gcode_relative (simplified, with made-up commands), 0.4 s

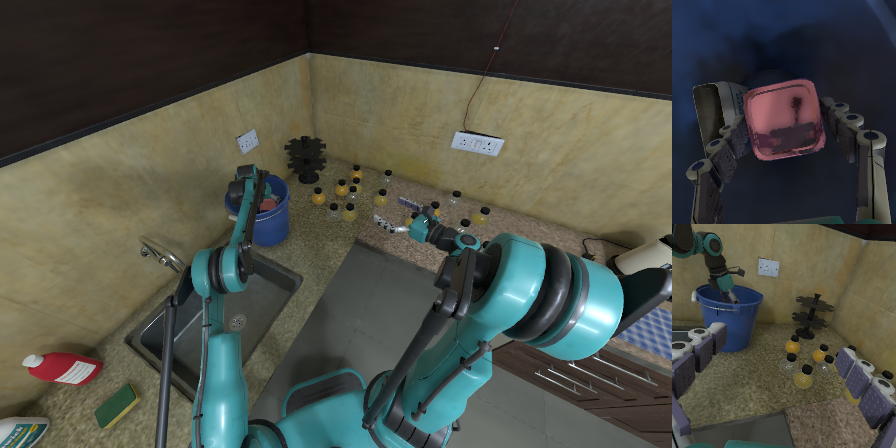R 517 -339 399, 89 43 -12, 44 -90 -1, 116. L 867 57 203, 35 -11 -93, -32 -95 0, 81. Camera 52 -24 917, 64 -19 -74, -28 -96 0

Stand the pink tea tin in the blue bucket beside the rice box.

T2 G91 G1 X10.3 Y-5.5 Z-55.2 A0.0 B0.0 C0.0 S76.1
